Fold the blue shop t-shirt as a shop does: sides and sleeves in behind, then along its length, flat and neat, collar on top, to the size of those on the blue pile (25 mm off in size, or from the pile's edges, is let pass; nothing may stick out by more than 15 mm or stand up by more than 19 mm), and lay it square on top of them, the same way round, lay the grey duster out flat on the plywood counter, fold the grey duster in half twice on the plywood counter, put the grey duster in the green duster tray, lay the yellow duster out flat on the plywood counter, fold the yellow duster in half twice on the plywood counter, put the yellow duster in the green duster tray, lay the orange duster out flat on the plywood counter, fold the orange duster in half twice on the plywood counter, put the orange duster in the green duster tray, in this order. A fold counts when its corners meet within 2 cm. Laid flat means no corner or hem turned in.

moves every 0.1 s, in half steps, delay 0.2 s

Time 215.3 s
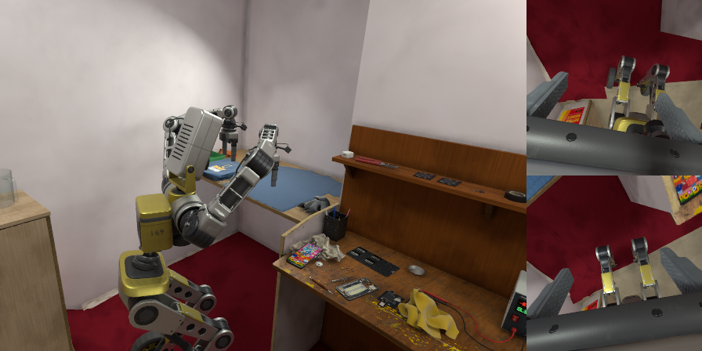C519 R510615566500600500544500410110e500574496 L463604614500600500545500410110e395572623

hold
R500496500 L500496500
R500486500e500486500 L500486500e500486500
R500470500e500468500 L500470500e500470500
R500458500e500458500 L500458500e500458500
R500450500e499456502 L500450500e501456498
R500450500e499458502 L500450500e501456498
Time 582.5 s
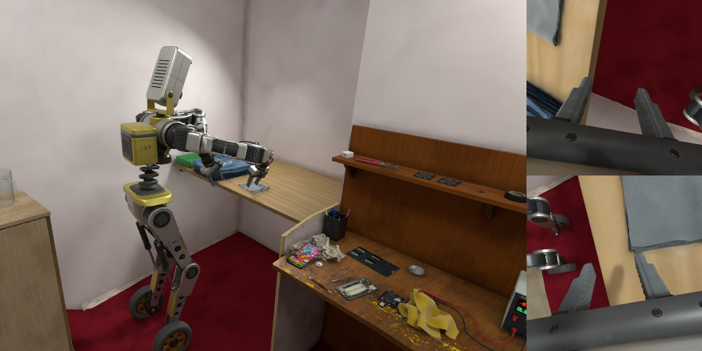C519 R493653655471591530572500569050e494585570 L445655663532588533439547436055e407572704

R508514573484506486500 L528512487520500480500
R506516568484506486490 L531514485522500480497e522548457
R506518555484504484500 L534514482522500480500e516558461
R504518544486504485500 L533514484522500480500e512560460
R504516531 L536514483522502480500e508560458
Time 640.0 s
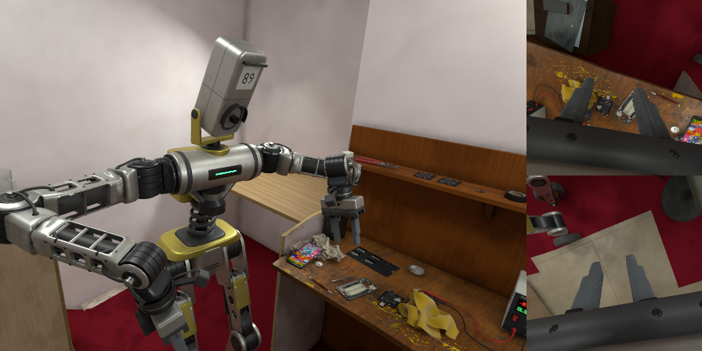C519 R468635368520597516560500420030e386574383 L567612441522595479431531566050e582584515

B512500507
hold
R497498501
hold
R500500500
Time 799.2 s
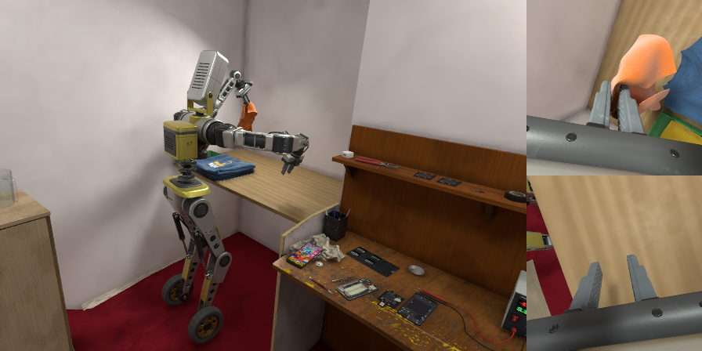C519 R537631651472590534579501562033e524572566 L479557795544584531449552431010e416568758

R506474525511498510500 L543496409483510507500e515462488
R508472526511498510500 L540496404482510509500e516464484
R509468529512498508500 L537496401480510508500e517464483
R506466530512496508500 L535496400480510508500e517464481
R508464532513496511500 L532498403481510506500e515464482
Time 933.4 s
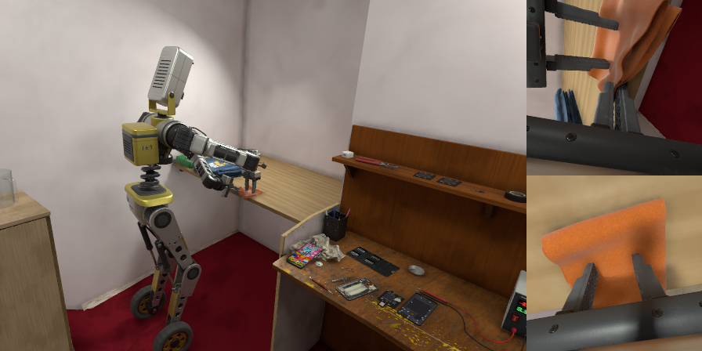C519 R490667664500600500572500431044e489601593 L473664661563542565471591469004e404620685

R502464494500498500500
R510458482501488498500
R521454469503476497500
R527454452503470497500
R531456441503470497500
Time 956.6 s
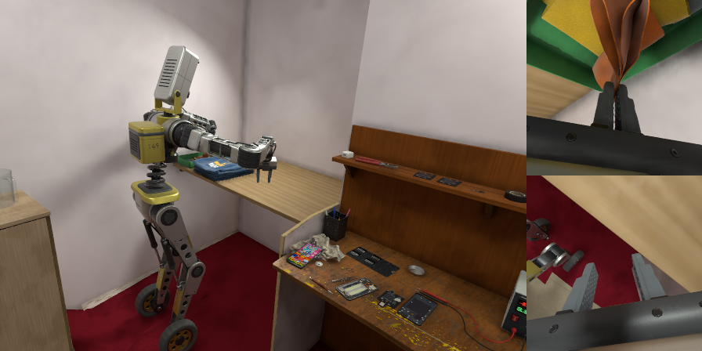C519 R508635620498598521599500511044e491581539 L404642814480582553404472507004e365573737

L479498482 B514500501
L479500482 B513500501
L482500485 B511500500
L485500488 B509500500
L489500490 B507500500
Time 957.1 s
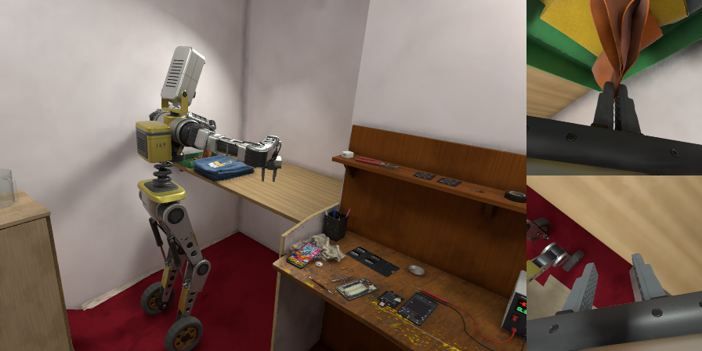C519 R514635625498598521599500511044e498581544 L403642813480582553404472507004e361571743

L492500493 B505500500
L497500497
L498500499
hold
hold
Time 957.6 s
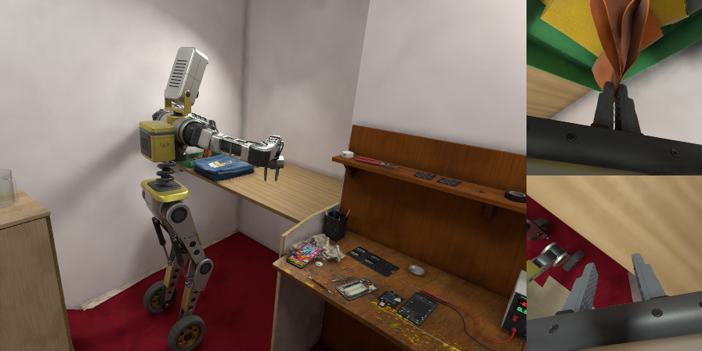C519 R516635627498598520599500511044e500581546 L404642813480582553404472507004e360571745

hold
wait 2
L507506498499504502500
L514512496497508501500
L517514495497510501500
L517514493497510501500
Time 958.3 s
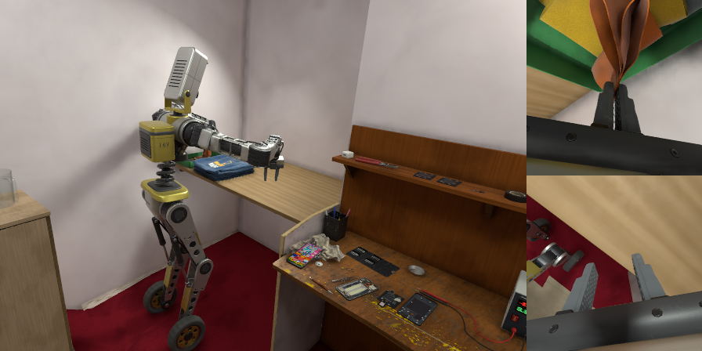C519 R516635627498598521599499511044e500581546 L404642813480582553404472508004e360571745

L517514493497510501500
L515514495497510501500
L514514496495510502500
L515514495492510504500
L515514495492512506500
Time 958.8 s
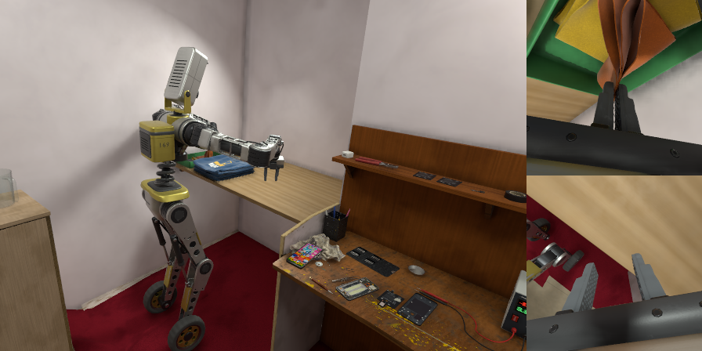C519 R516635627498598521599500511044e500581546 L408646812484583553406471517004e362572745

L515512495494512506500
L512512496494510506500
L512514496492510506500
L510514495492510506500
L513512494491510507500
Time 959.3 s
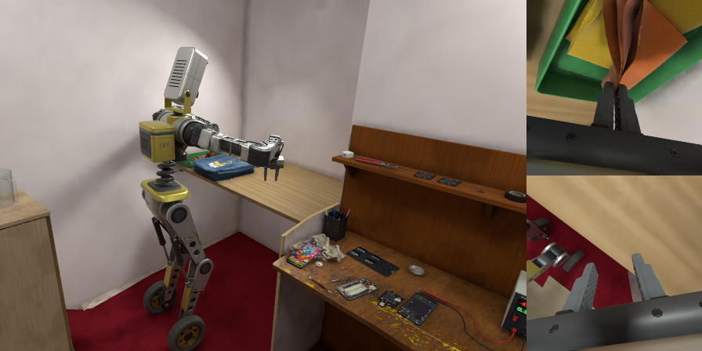C519 R516635627498598521599500511044e500581546 L412650810485586548410468530004e367574745

L510512495490510509500
L510514495490510509500
L510514495492510510500
L510512497493510508500
L505506498496506505500
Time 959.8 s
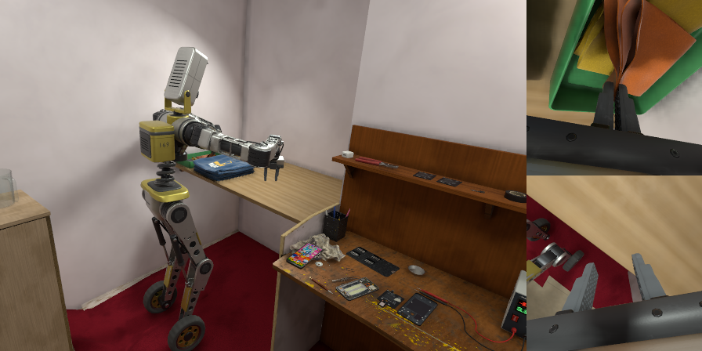C519 R516635627498598521599500511044e500581546 L415653809483589542415465540004e372576745

hold
hold
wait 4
L498500499
hold
hold
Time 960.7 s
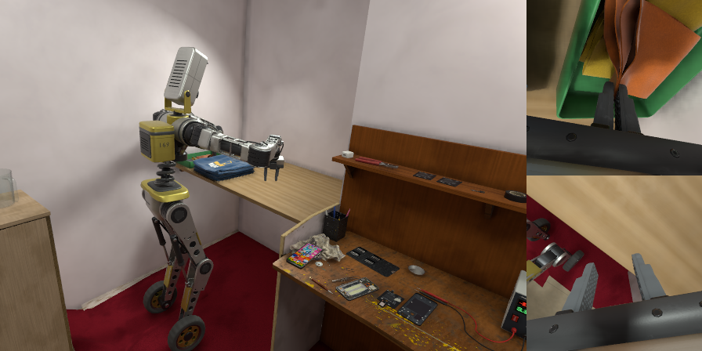C519 R516635627498598521599500511044e500581546 L416655808481589541419462545004e375577744

hold
L503502499496502501500
L505504498493504502500
L508504496492506504500
L506504496492506504500
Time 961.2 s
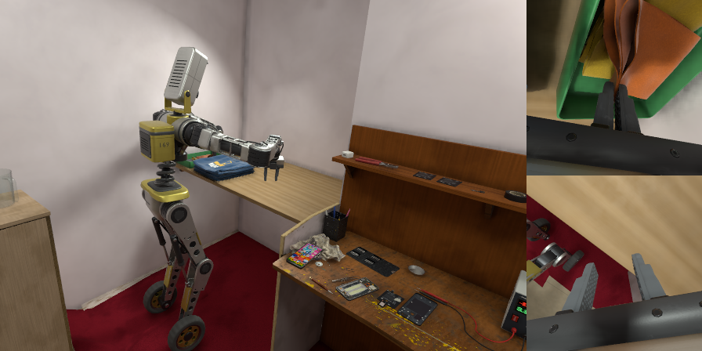C519 R516635627498598521599500511044e500581546 L416655808481590539419463546004e375578744

L508504496492506504500
L508504496494506504500
L506504496495506502500
L506506496493504502500
hold
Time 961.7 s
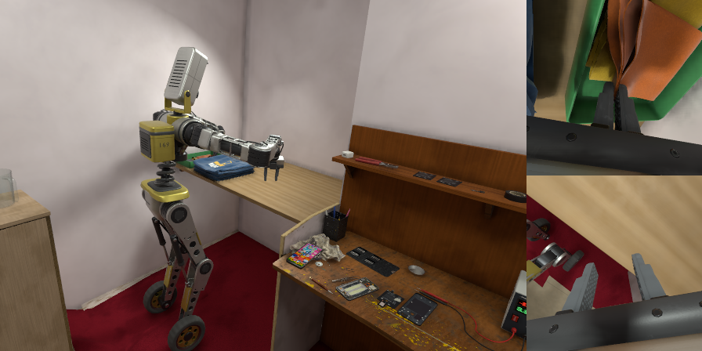C519 R516635627498598521599500511044e500581546 L418656807480592534423463553004e379579743

hold
L500498500500502500500
hold
hold
L500500500500500500512
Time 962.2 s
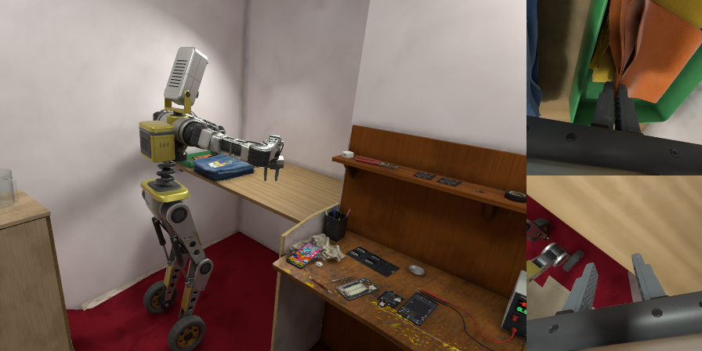C519 R516635627498598521599500511044e500581546 L419657807480593532425464555004e381580743

hold
hold
hold
hold
hold
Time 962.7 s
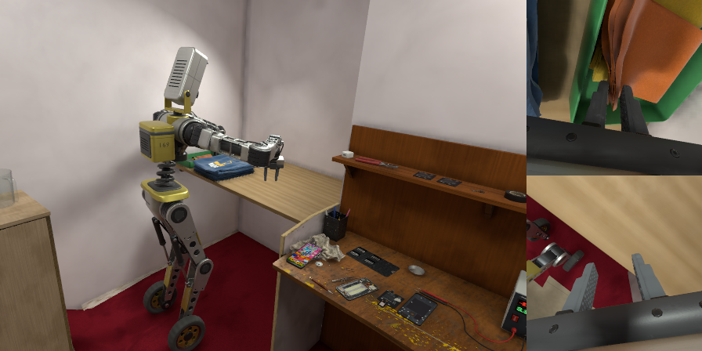C519 R516635627498598521599500511044e500581546 L419657807480593532425464555016e380580743

hold
L500498500
L503494499
L503488497
L504486495
L502482494
L501480496500498500504
L501478498499498496500
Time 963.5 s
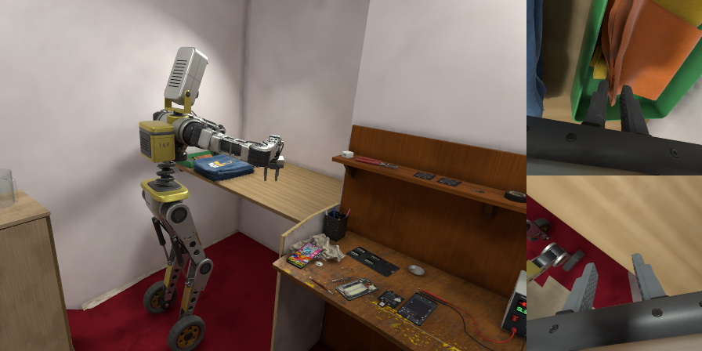C519 R516635627498598521599500511044e500581546 L419655806480593532425464555016e380579743

L497476497499496491507
Re500500500 L493470495498496487500e464474504
L491466495498496487505
L489462494498496489500
L489462494500496489500
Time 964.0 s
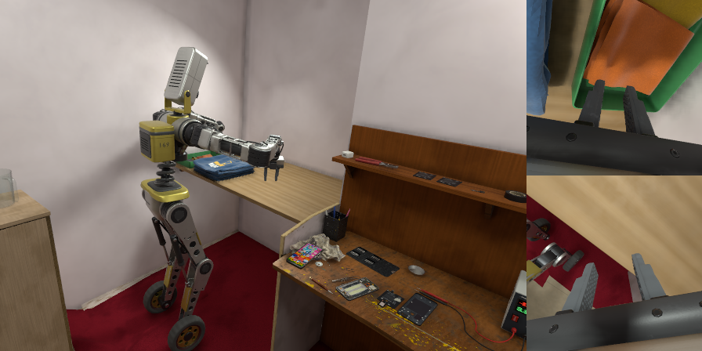C519 R516635627498598521599500511044e500581546 L419647805486594531421470553030e372573745

L493476495
hold
L500500500
hold
L499500497498500499504
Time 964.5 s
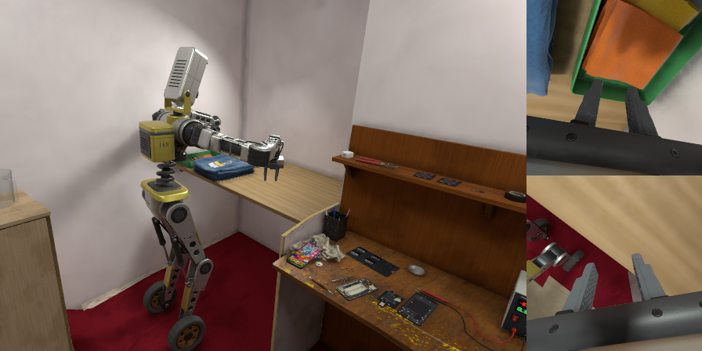C519 R516635627498598521599500511044e500581546 L417641804491595531418475552030e366570745

L494492487497502497500
L490484475495502496503
L490480469492502497500
L490480469491504497504
L489480471491504497500
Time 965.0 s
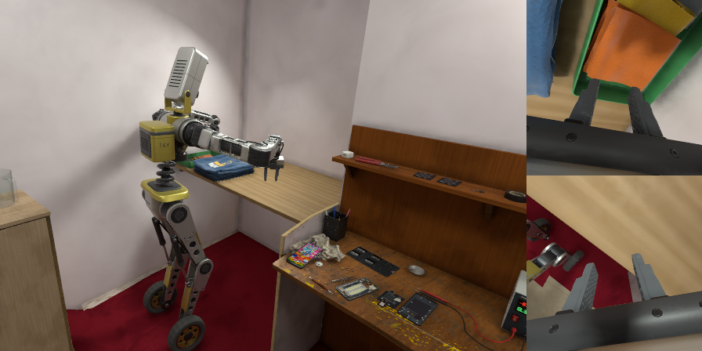C519 R516635627498598521599500511044e500581546 L415639801493596529418478553037e362569745

L487480470492504497504
L490480469492504497500
L489482471492504497500
L494488481
hold
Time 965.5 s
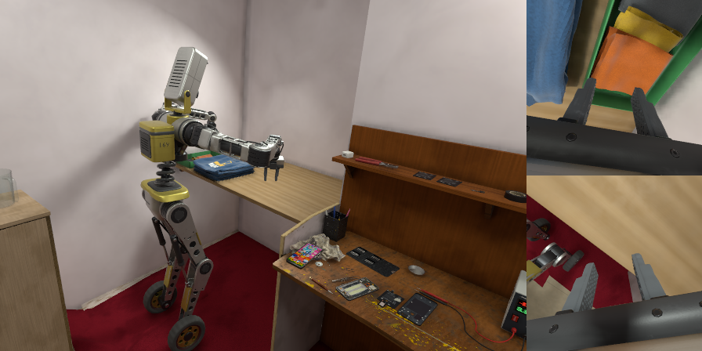C519 R516635627498598521599500511044e500581546 L412634793496598522419484557045e354567744

hold
hold
R500504500 L500506500
R500518500e500518500 L500518500e502512501
R500536500e500532500 L500534500e502526501
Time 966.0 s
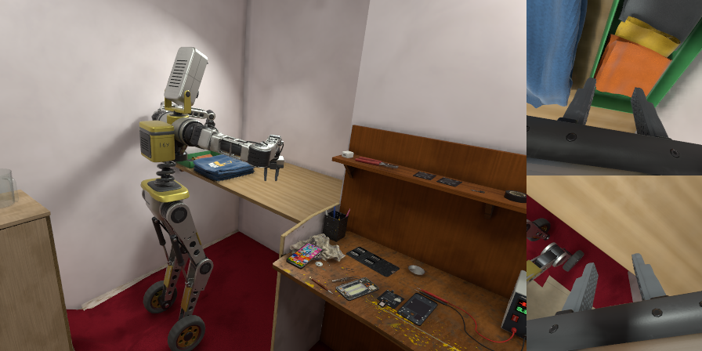C519 R516635627498598521599500511044e500581546 L412632790497598520420486558045e352567743

R500546500e500538500 L500546500e502538501
R500542500e500538500 L500544500e500540500
R500538500e500540500 L499540502e500538500
R500536500e500538500 L499534502e500536500
R500530500e500534500 L500528500e498534499
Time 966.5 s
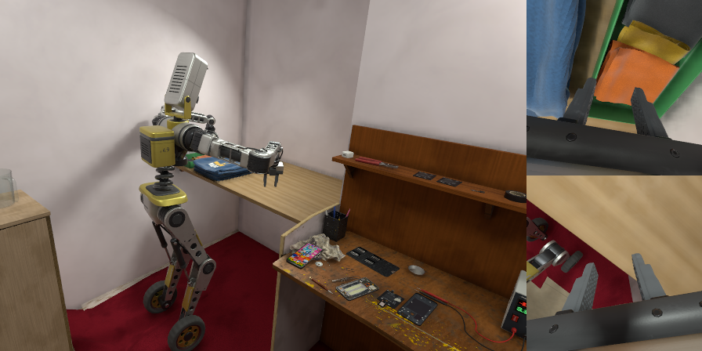C519 R516644627498598520599499511044e500589546 L412641790497598520420486558045e352575743

Re500524500 L500514500e498524499
R500502500 L500504500
hold
hold
hold
